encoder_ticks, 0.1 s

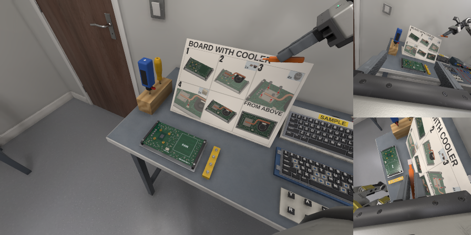R joints 60 92 -39 110 -66 78 -19, 403 -358 327, 39 43 -81, 67 -74 -7, 11. L joints -20 14 53 136 -67 85 -39, 291 266 269, 61 -79 -7, -77 -61 18, 110. Torso joints 482. Base. Head -14 48. Camera 117 -19 501, 65 -16 -74, -24 -97 0
2735,3092,1610,3296,1301,2939,1827,11,1819,2212,2652,3597,1287,3013,1608,110,482,0,0,2048,1888,2595

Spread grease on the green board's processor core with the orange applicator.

2706,3062,1590,3381,1256,2885,1880,0,1819,2212,2652,3597,1287,3013,1608,110,482,0,0,2048,1887,2594
